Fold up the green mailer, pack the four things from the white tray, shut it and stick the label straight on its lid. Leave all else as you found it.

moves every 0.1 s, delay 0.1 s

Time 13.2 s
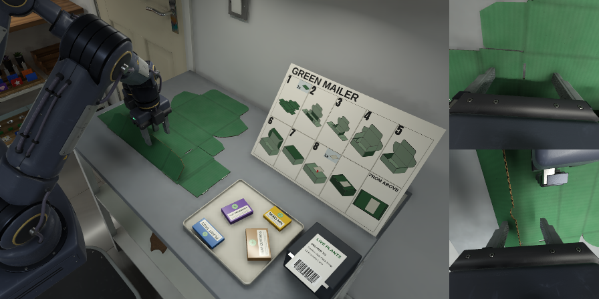C543 R451671443505600505573492568061e448566378 L434680475507600506570500428110e372569462

R491495492503500496500
R482490483506500494500
R475492477507500493500
R475499476507500493500
R475505476506500494500
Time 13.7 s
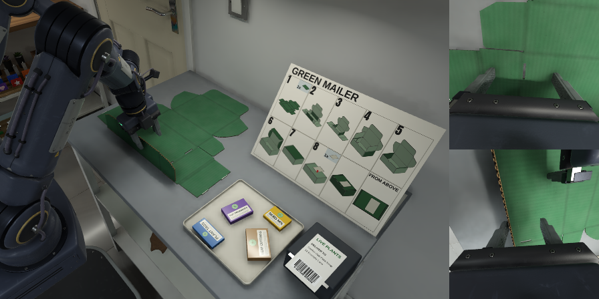C543 R442669435515598514571479567060e439557372 L434680475507600506570500428110e372569462

R477507477505500495500
R484505485503500497500
hold
R499500499
hold
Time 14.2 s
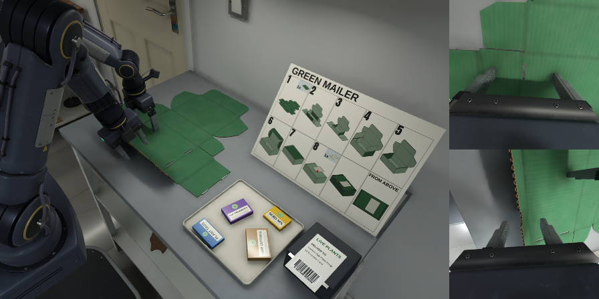C543 R435671429520596519570473566060e432553371 L434680475507600506570500428110e372569462

R500500499500500500460
R500500500500500500460
R500500500500500500460
hold
R500499499500500500460
R500499499500500500463
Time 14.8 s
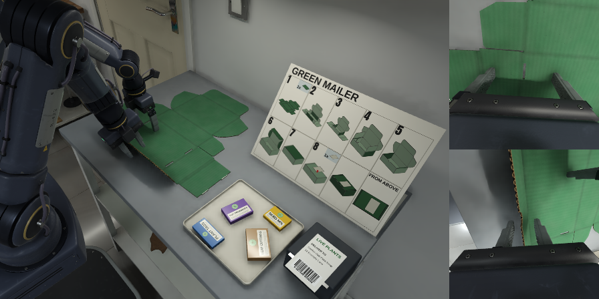C543 R435671429520596519570473566023e432553371 L434680475507600506570500428110e372569462

hold
R499500500
hold
hold
R498502497 L497508499
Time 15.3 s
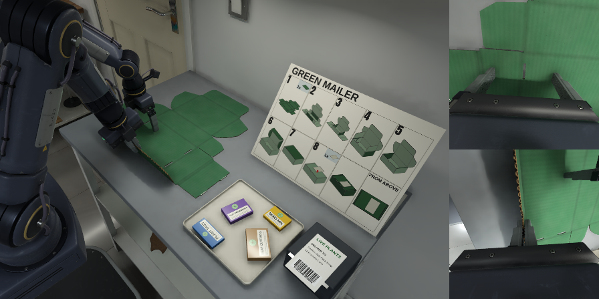C543 R436670430521596520569471566003e431552371 L434680475507600506569500428110e372569462

R502502499499499501500 L496489498501500499500e491493499
R505502500499498501500 L495465496502499498500
R505502499 L495445496503499497500
L491444495503499498500
R501503498 L475459494503499497500
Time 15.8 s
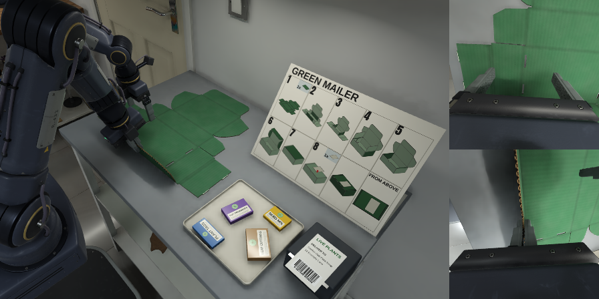C543 R437670430520596520568472568003e433553370 L431662474509599510570500429110e362560457

L458477492503500497500
L448493492504500497500
L445499492504500496500
L444501492504500496500
L444502492504500497500
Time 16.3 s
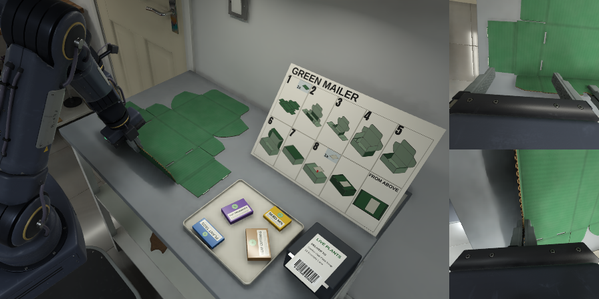C543 R437670430520596520568472568003e433553370 L402657470518597517570500429110e337548448

L443502491504500497500
L448501492503500497500
L467501494
hold
L499500499
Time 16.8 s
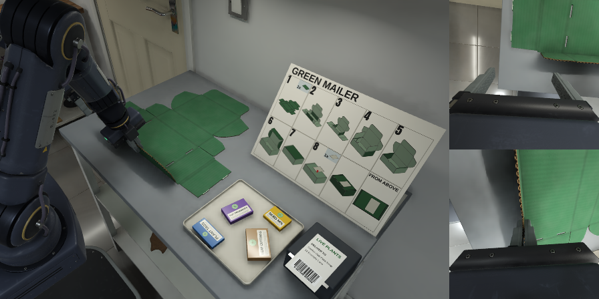C543 R437670430520596520568472568003e433553370 L385657468521596520570500429110e319546440

hold
L501503500
L505519504
L508537509501499500500
L511546511
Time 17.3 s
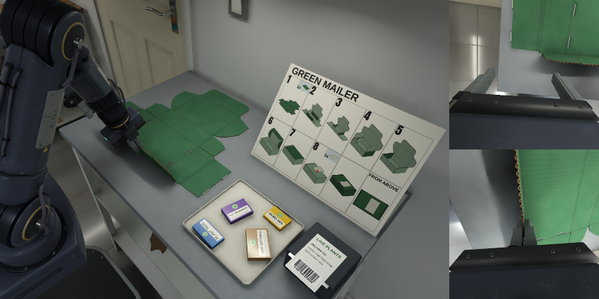C543 R437670430520596520568472568003e433553370 L386665470520596521571500429110e328547445

L515542512
L523520519499500501500
L533498523498500502500
L540489516497499503500
L545490503495500505500
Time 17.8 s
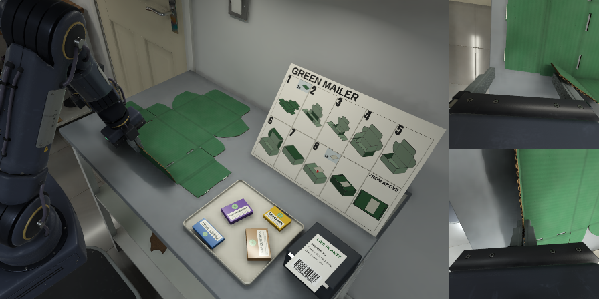C543 R437670430520596520569472567003e433553370 L401674479517597518571501430110e345554457

L543494485493500506500e524514512
L536497471493500506500e526512506
L523502461495500505500e524507498
L511505460497500503500
L502504473
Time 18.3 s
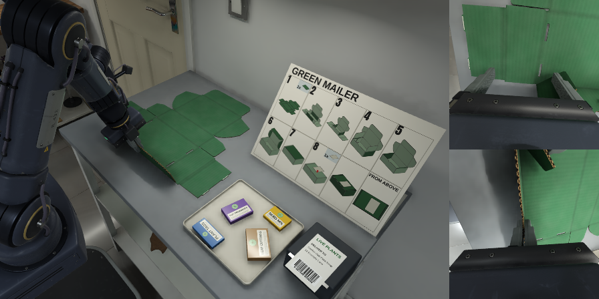C543 R437670430520596520568472567003e432553370 L416674464507599509571501429110e357558458

L502502491499500500500
L510502509499500501500
L519503520499500501500
L525505523499500501500
L527506522
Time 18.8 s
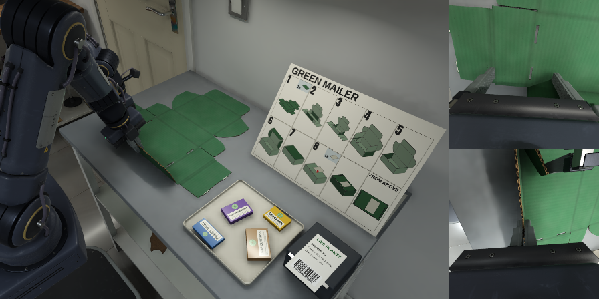C543 R437670430520596520568472567003e433553370 L423675469506600507571501430110e363563461

L528507519
L528508518
L518507511
L506506504
L500505500
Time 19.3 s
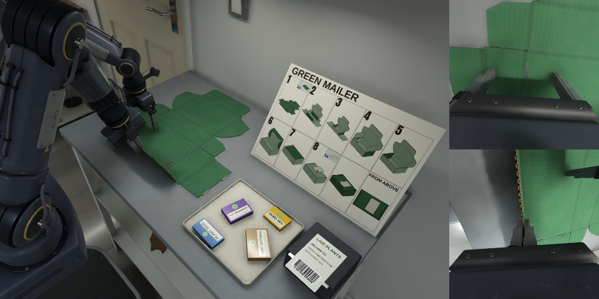C543 R437670430520596520568472567003e432553370 L434680476505600507571501429110e371571464

L499506499
L500507499
L499510499
hold
hold
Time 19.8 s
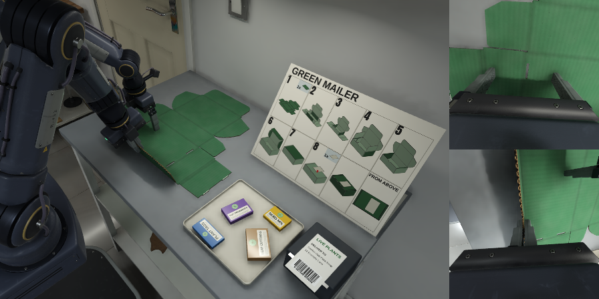C543 R437670430521596520568471567003e432553370 L434680476506600506571500429110e371571465

R500500500500500500500 L499510499
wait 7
R500500500500500500540
R500500500500500500540
R500500500500500500540
R500500500500500500540
R500500500500500500540
R500499499500500500540
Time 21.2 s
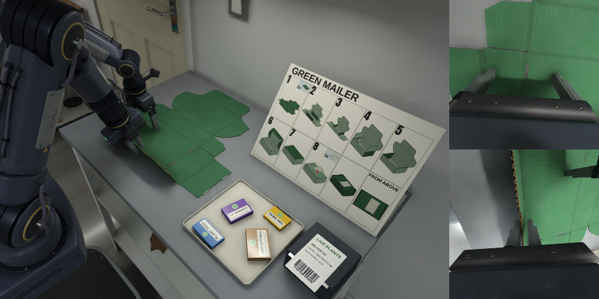C543 R437670430521596520568471567027e432553370 L434680476506600506571500429110e371571465

hold
hold
hold
R510503492499500501500
R525507479
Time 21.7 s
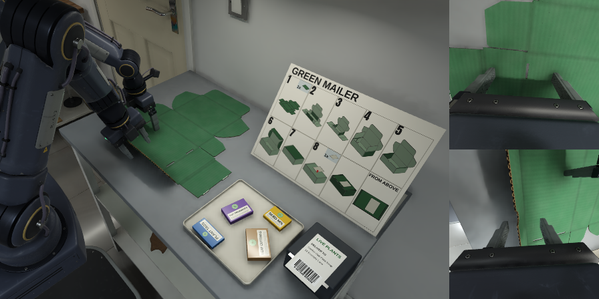C543 R438670430520596520568471567060e433553369 L434680476506600506571500429110e371571465

R537508470500500500500
R540507468
R540506469
R539506469
R539502479502505501500
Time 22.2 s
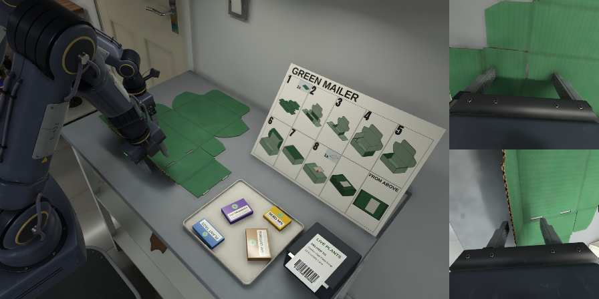C543 R457674414520596520568472567060e441553358 L434680476506600506571500429110e371571465

R538495496503513502500
R532489513502519504500
R523488524500522507500
R509489530500523509500
R496492533499524509500
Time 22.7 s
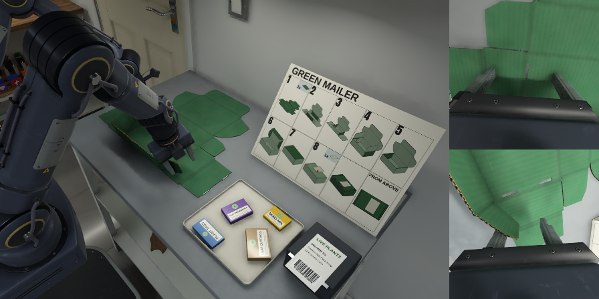C543 R473670419516597516589478541060e448557357 L434680476506600506571500429110e371571465

R482497529498524508500
R471502523497524508500
R466506511498524507500
R466509500500525506500
R475508495500519503500
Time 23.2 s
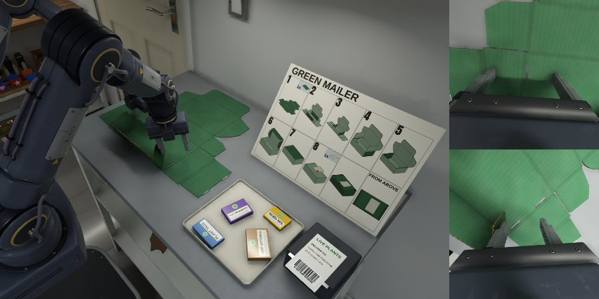C543 R461671428509599508600491503059e444559369 L434680476506600506571500429110e371571465

hold
R507498496500509502500
R525493491501518503500
R538494485500524503500
R542498481499525503500
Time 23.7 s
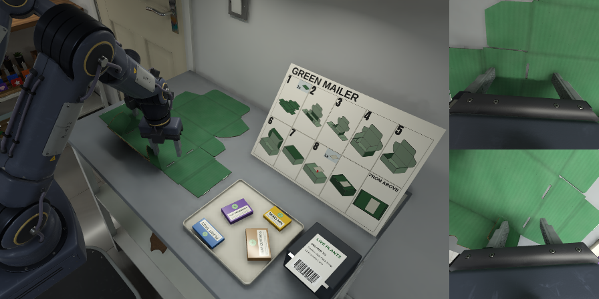C543 R465671424506600506595496470060e445558367 L434680476506600506571500429110e371571465

R546503486499523503500
R549507498499519502500
R551510508498516502500
R552512514498514502500
R552513516498514501500
